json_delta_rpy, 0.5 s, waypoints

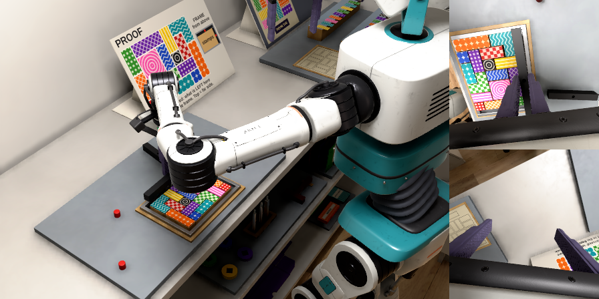R 498 -82 263, 1 1 -100, 26 97 1, 128. L 376 435 83, -1 0 -100, 96 29 0, 17. Base. Camera -518 945 992, 61 -47 -63, -61 -79 0

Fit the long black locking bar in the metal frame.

{"right": {"position": {"x": 0.0, "y": 0.0, "z": 0.1}}, "left": {"position": {"x": 0.2, "y": -0.4, "z": -15.2}, "rotation": {"roll": 0.1, "pitch": -0.4, "yaw": -0.4}, "grip": 0.06}}
